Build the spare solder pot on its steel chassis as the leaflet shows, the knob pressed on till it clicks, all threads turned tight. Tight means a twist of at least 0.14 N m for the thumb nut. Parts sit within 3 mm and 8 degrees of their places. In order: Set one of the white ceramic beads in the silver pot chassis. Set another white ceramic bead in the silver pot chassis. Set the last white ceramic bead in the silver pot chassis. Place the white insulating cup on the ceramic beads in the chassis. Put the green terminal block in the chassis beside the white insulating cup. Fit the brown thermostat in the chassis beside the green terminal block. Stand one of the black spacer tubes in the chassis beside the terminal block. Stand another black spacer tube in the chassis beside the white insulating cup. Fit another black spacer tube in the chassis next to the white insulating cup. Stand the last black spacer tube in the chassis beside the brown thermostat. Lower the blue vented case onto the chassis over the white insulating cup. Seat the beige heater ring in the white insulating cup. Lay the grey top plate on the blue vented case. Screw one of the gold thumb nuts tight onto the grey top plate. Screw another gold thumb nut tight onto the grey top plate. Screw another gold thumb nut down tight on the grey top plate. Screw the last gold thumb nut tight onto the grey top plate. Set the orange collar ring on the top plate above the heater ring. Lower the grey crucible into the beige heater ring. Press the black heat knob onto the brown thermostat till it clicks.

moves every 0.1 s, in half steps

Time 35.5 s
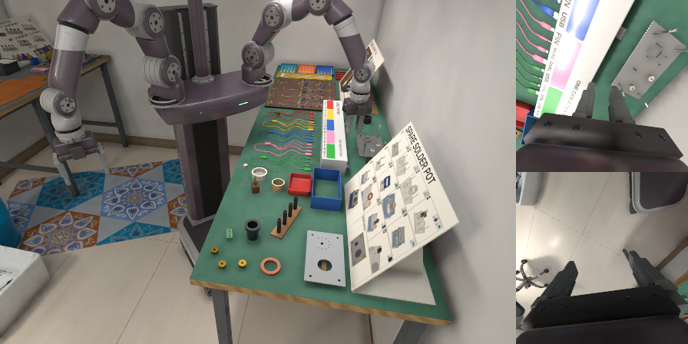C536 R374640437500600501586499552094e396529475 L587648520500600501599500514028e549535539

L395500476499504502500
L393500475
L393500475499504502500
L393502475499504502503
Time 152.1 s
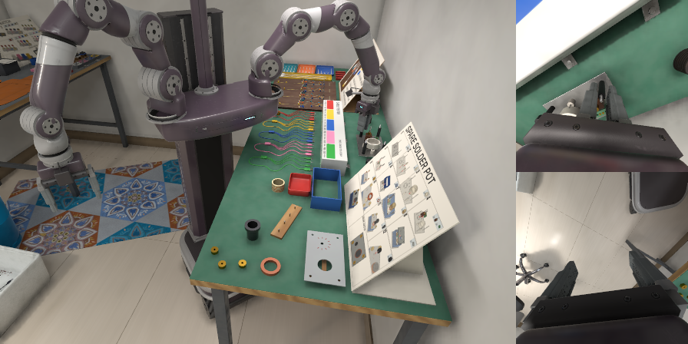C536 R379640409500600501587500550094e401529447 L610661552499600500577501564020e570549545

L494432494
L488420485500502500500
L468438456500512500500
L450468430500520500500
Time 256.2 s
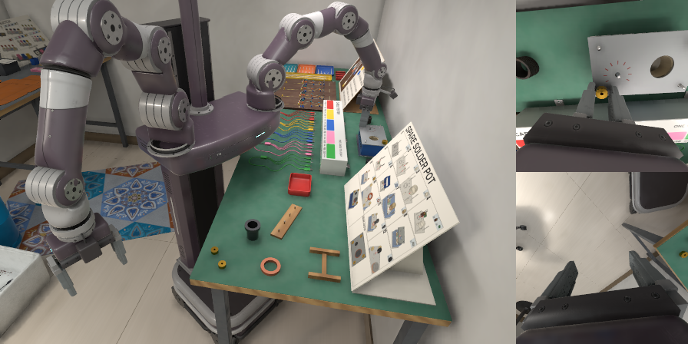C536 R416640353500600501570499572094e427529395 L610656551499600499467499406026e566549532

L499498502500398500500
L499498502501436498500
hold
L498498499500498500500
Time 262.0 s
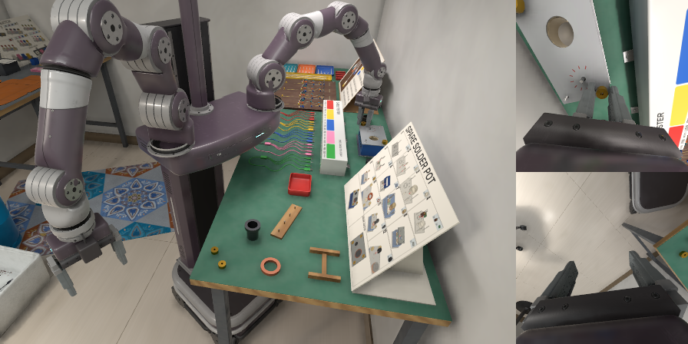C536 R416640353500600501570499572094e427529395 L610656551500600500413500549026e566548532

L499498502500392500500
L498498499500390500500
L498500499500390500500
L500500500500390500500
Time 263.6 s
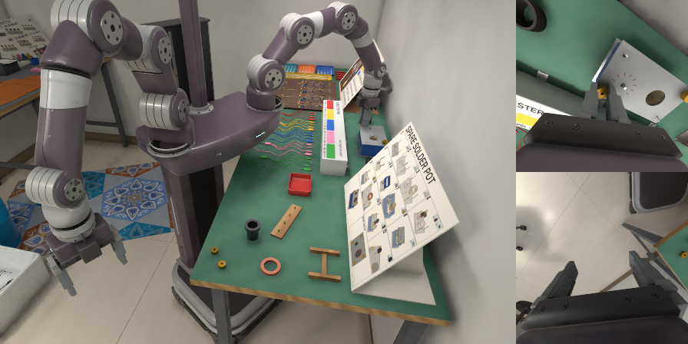C536 R416640353500600501570499572094e427529395 L610656551499600499515499401019e566549533

hold
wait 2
L498498499500546500500
L498498499500592500500
L498498499501608498500
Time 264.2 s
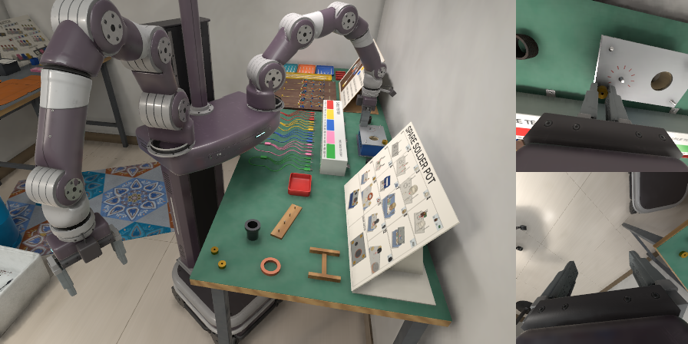C536 R416640353500600501570499572094e427529395 L610656551499600499472499404019e566549532

L498498499501608498500
L498498499500608500500
L498498499500608500500
L498498499500608500500
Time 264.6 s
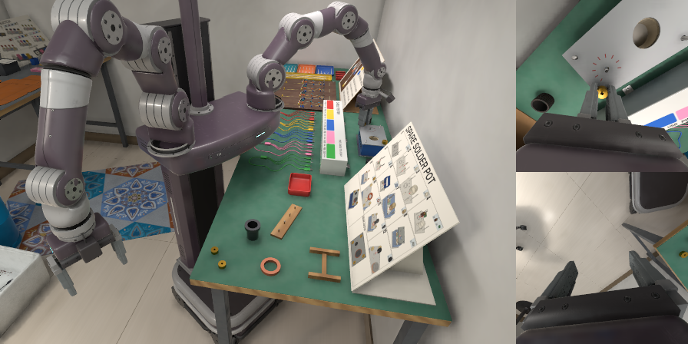C536 R416640353500600501570499572094e427529395 L610656551500600499411499455019e566549532

L498498499500610500500
L498498499500608500500
L498498499500608500500
L498498499500610500500
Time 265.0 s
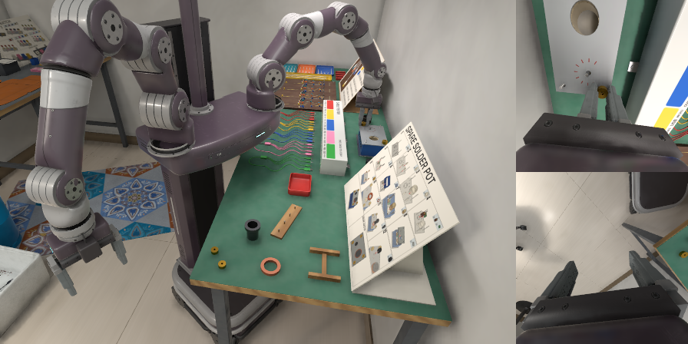C536 R416640353500600501570499572094e427529395 L610656551499600499406500535019e566549532

L498498499501610498500
L498498499501608498500
L498498499500608500500
L498498499500610500500
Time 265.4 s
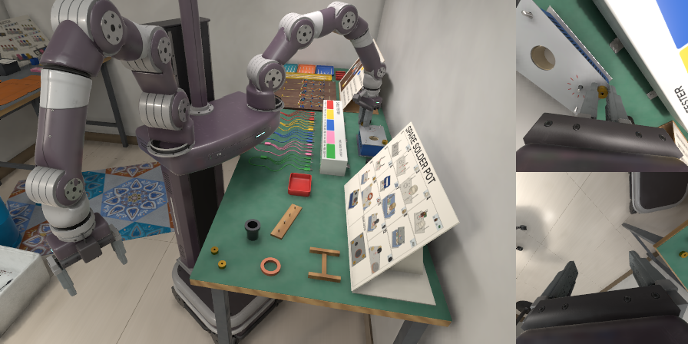C536 R416640353500600501570499572094e427529395 L610656551500600499462501592019e566549532

L498498499502608501500
L498498499502608501500
L498496499500608500500
L497496501500608500500
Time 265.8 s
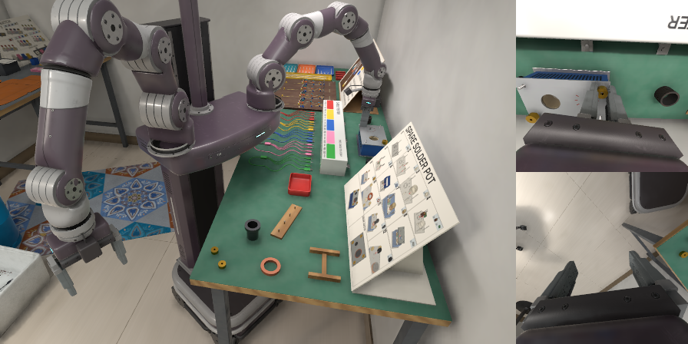C536 R416640353500600501570500572094e427529395 L610656551500600499541501591018e566549532

L497496501500610500500
L498496499500610500500
L498496499500608500500
L498496499500608500500
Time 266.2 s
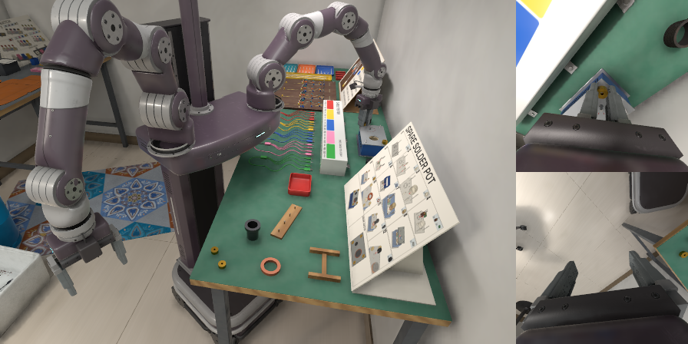C536 R416640353500600501570500572094e427529395 L610656551499600499595501531018e566549532

L498496499500608500500
L498496499500608500500
L497496501500608500500
L497496501500610500500
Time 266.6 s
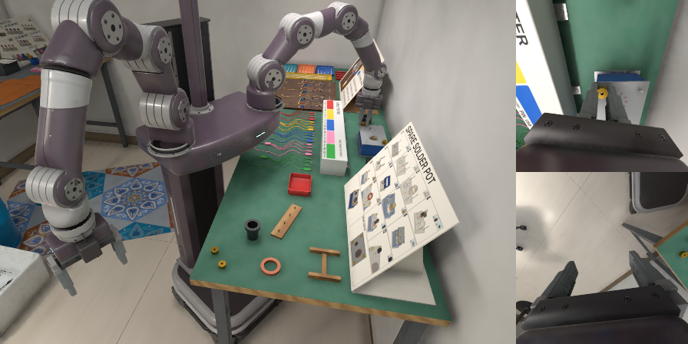C536 R416640353500600501570499572094e427529395 L610656551499600499588500452018e566549532

L498496499500602500510
L498496499500564500508
L497498501500516500500
L499500502500460500500
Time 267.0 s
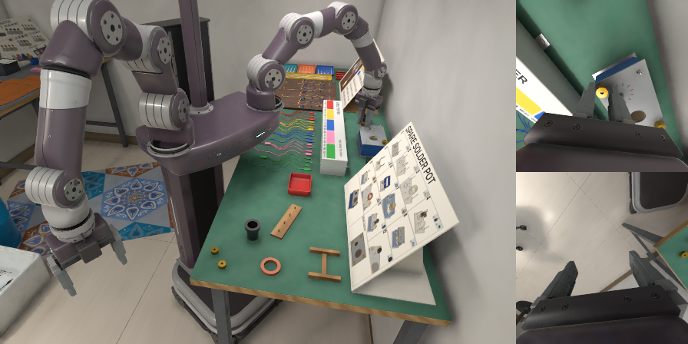C536 R416640353500600501570499572094e427529395 L610656551499600499567500426026e566549532

L499500502498414499500
L500498500500398500500
L498498499500394500500
L498498499500394500500
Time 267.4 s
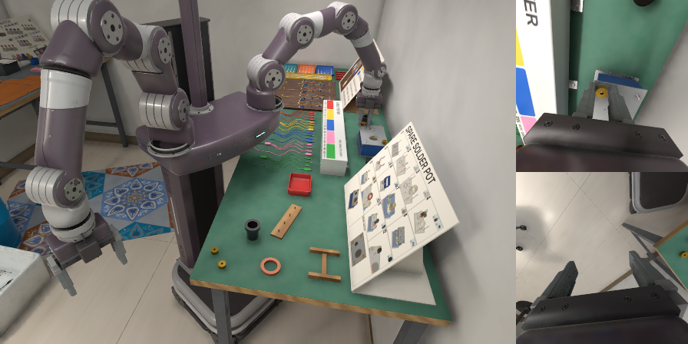C536 R416640353500600501570499572094e427529395 L610656551500600499600500493026e566549532

L497498501500396500500
L500498500500396500500
L500498500500396500500
L500498500500394500500
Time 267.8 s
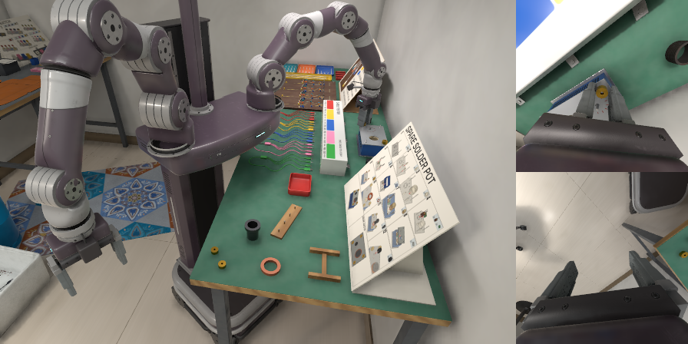C536 R416640353500600501570499572094e427529395 L610656551500600499575500566026e565548532

L497498501500396500500
L497498501500396500500
L500498500500394500500
L500500500500394500500
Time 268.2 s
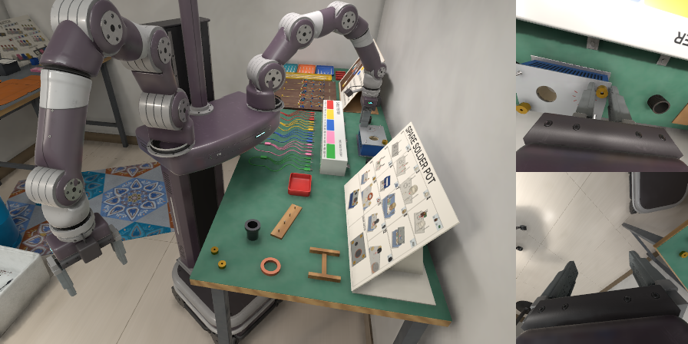C536 R416640353500600501570499572094e427529395 L610656551500600500505500600026e566548532

L497500501498396499500
L497498501498396499500
L500498500500396500500
L500498500500394500500
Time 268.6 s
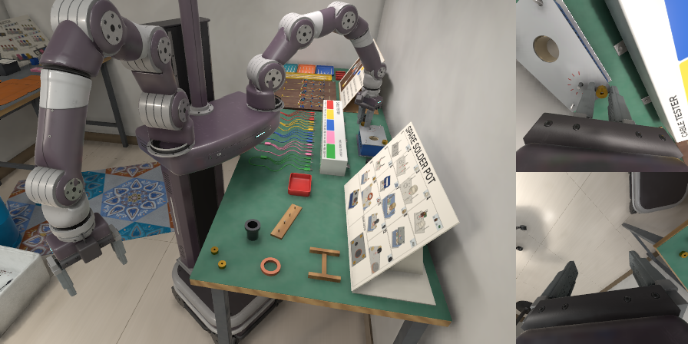C536 R416640353500600501570499572094e427529395 L610656551500600500432500574026e566549532

L498498499500394500500
L497498501500396500500
L499498502498396499500
L500498500498394499500
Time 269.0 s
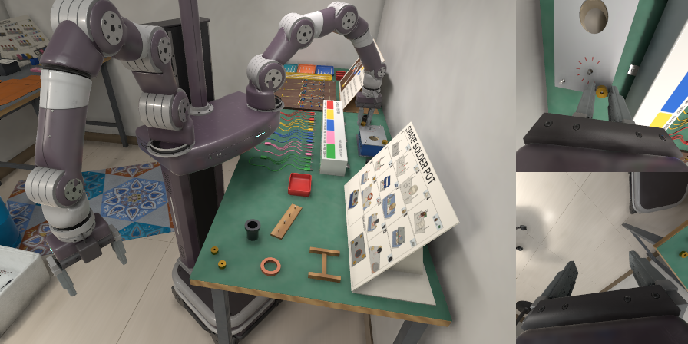C536 R416640353500600501570499572094e427529395 L610656551499600499400499503026e566549532

L498500499500394500500
L498500499500396500500
L498498499500396500500
L499498502500396500500
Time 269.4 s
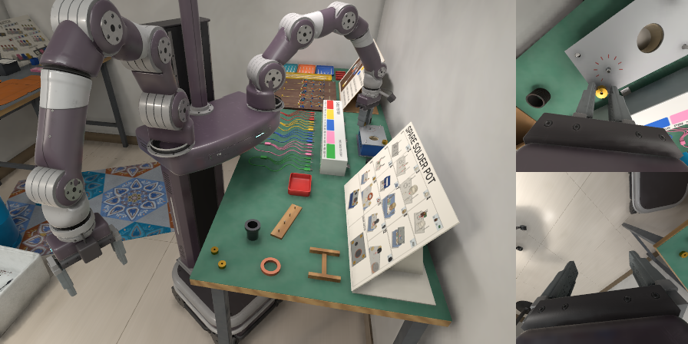C536 R416640353500600501570499572094e427529395 L610656551499600499428499431026e566549532

L499498502500402500500
L498498499500440500500
L498498499500478500500
hold
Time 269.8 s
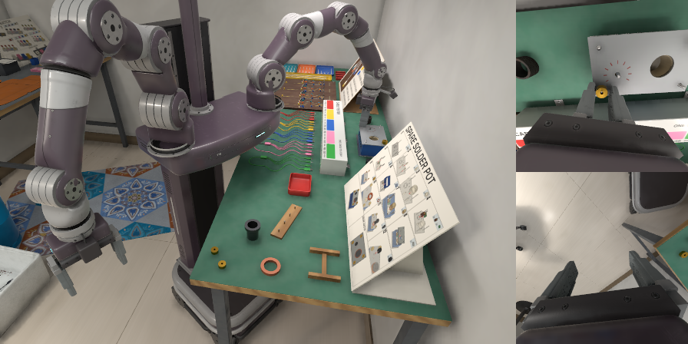C536 R416640353500600501570499572094e427529395 L610656551499600499458499409026e566549532

L500500500501500498473
hold
L498498499500502500500
hold
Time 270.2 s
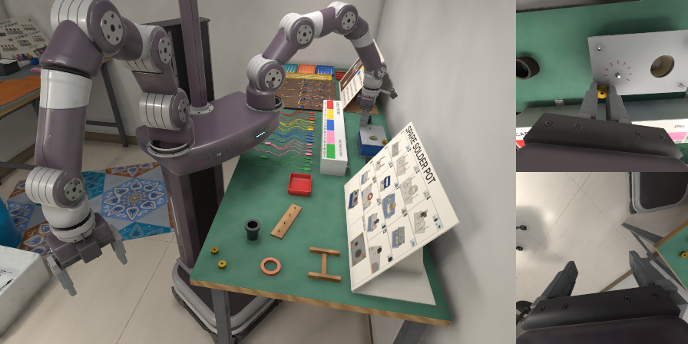C536 R416640353500600501570499572094e427529395 L610656551499600499457499410020e566549532

hold
hold
L498498499500544500500
L498498499500588500500
L498498499500606500500
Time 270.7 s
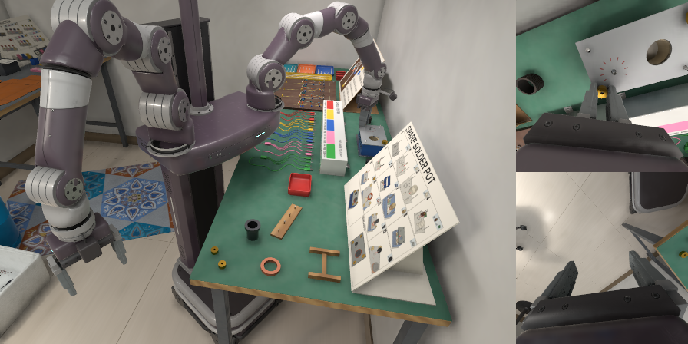C536 R416640353500600501570499572094e427529395 L610656551499600500431499428020e566549532

L498498499500606500500
L498498499500606500500
L498498499500608500500
L498498499500606500500
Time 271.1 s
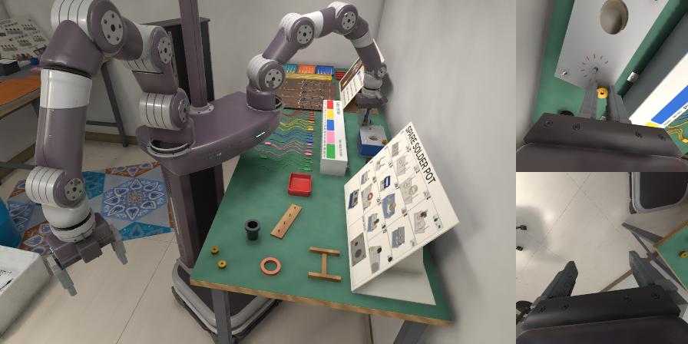C536 R416640353500600501570499572094e427529395 L610656551499600500400499500020e566549532

L498498499500606500500
L498498499500606500500
L498498499500606500500
L498498499500606500500
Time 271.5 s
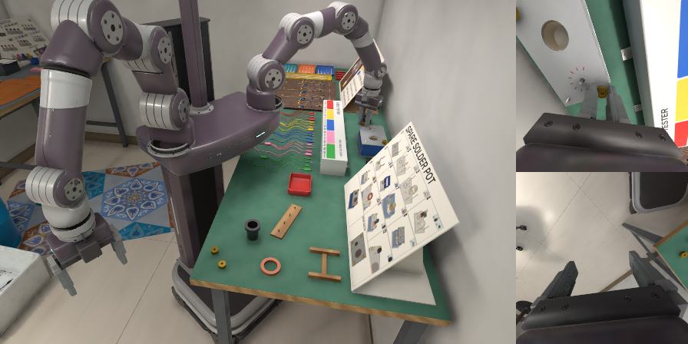C536 R416640353500600501570499572094e427529395 L610656551499600500430500572020e566549532

L498498499500608500500
L498498499500608500500
L498498499500606500500
L497498501500606500500
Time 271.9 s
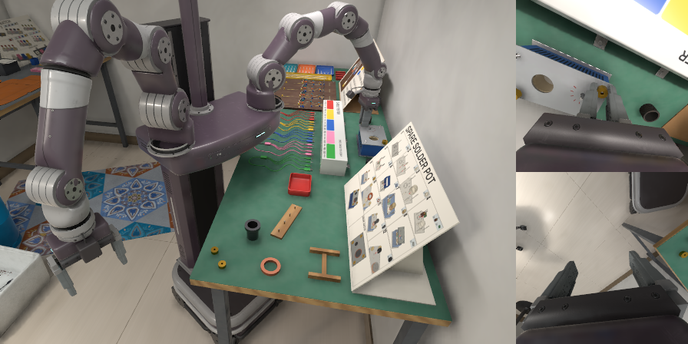C536 R416640353500600501570499572094e427529395 L610656551500600500504500600020e566549532

L497498501500606500500
L498498499500606500500
L498498499500606500500
L498498499500606500500
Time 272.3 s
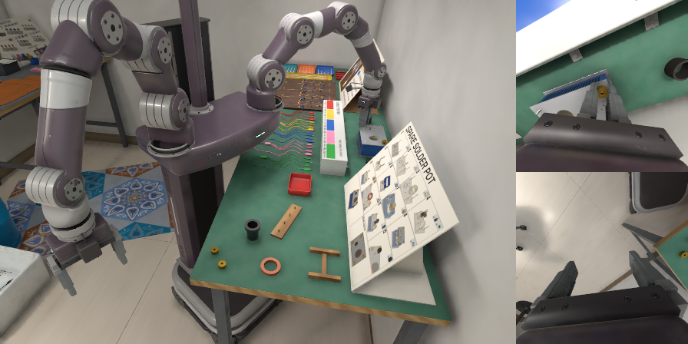C536 R416640353500600501570499572094e427529395 L610656551500600499575501566019e566549532

L498498499500606500500
L498498499500608500500
L497498501500600500500
L499498502500564500500
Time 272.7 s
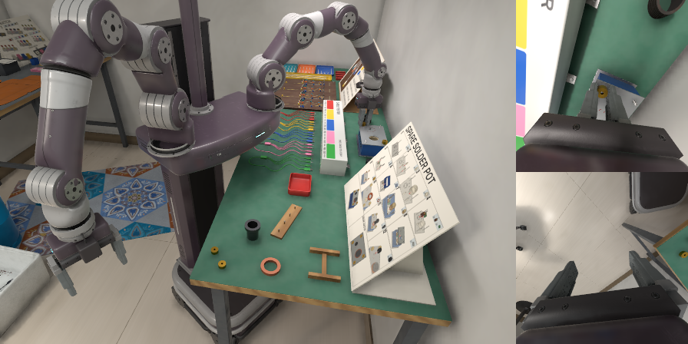C536 R416640353500600501570499572094e427529395 L610656551499600499600501496019e566549532

hold
hold
hold
L498498499501546498500
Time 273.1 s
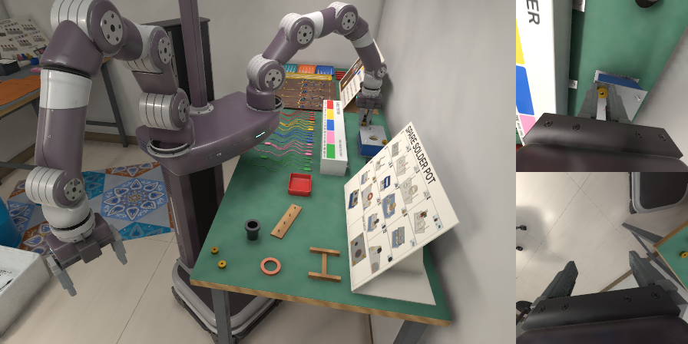C536 R416640353500600501570499572094e427529395 L610656551499600499599501486019e566549532

L498498499501580498500
L498498499500558500500
L499498502500522500500
L499498502
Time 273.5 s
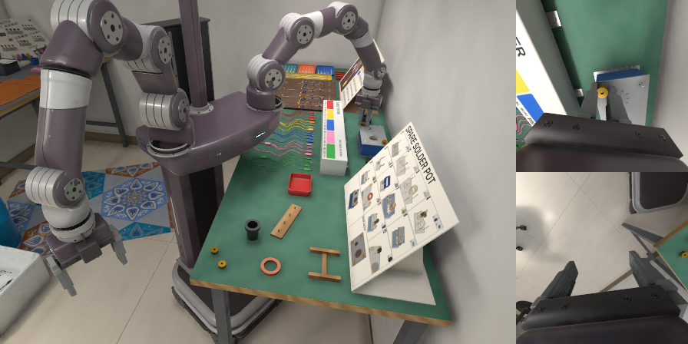C536 R416640353500600501570499572094e427529395 L610656551500600499586500449020e566549532

hold
L499498502500500500510
L499498502500500500508
hold
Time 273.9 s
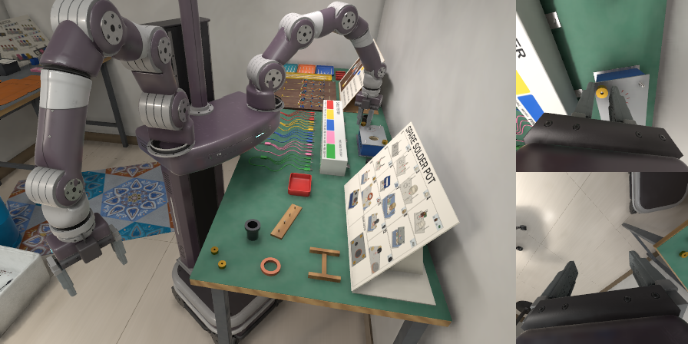C536 R416640353500600501570499572094e427529395 L610656551499600499586500448028e566549532

hold
hold
hold
L496478495
L491458487498498499500
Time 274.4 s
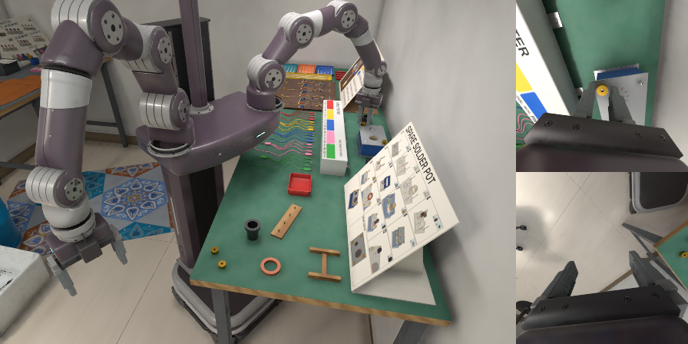C536 R416640353500600501570500572094e427529395 L610653551500600499586500449028e565547532

L476458459498488499500
L459470429500478500503
L450484414500474500500
L446496406499474502500
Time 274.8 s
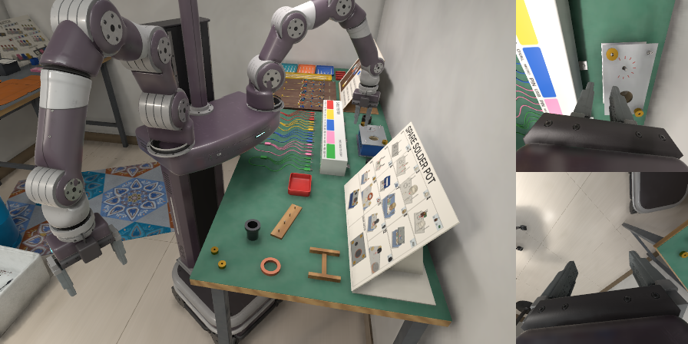C536 R416640353500600501570500572094e428529395 L601648536501600500593499463031e559537524

L443500403499474502500
L443500403499472502500
L444500405499472502500
L445500404497474501500
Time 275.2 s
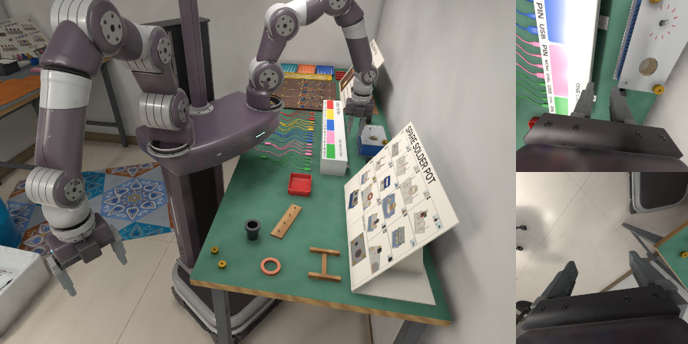C536 R416640353500600501570500572094e428529395 L589648515500600501598500483031e553531512

L445500404497474501500
L443500403497474501503
L443500403497474501500
L443500403499472502500
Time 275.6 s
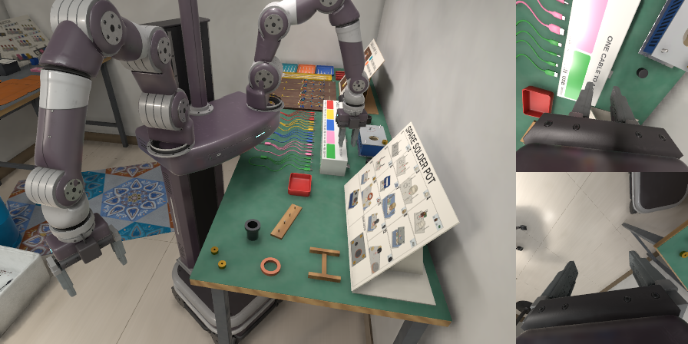C536 R416640353500600501570500572094e428529395 L577648494501600501600499503034e547528501

L445500404498472503500
L442500404496474502500
L442500404497474501500
L442500404497472501500
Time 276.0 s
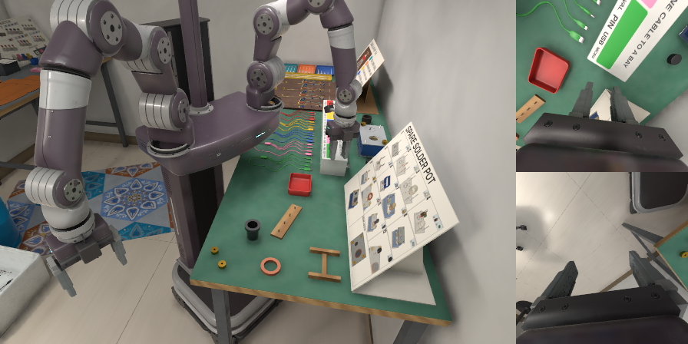C536 R416640353500600501570500572094e428529395 L565648474501600502597499523034e541527488

L438500407496472502500
L435500409496474502503
L431500411496474502500
L429500415496472502500
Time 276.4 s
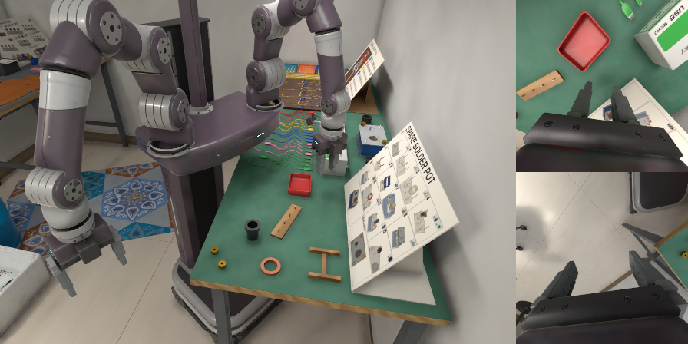C536 R416640352500600501570499572094e428529395 L550648454501600502591499542037e533527477

L425500417496472502500
L424500419496472502500
L420500421498474503500
L419498423498474503500
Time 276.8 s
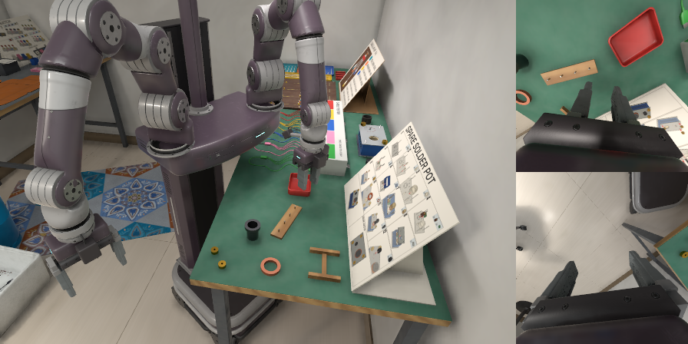C536 R416640352500600501570499572094e428529395 L534648437501600502580498560037e523528467

L418498424496472502500
L418500424497472501503
L418500424499474502500
L418500424498474503500
